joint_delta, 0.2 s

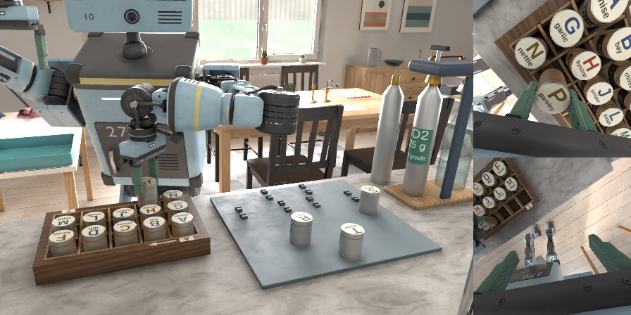R joints 155 42 -81 104 -47 115 -105, 345 -198 390, 0 0 -100, 0 -100 0, 110. L joints 117 30 -85 122 96 -94 -22, 373 84 108, 0 0 -100, 91 -42 0, 46. Torso joints 436. Base. Camera 1223 327 505, -94 -3 -35, -3 100 1

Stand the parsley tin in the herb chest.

L468502476507454520502492 B500500500
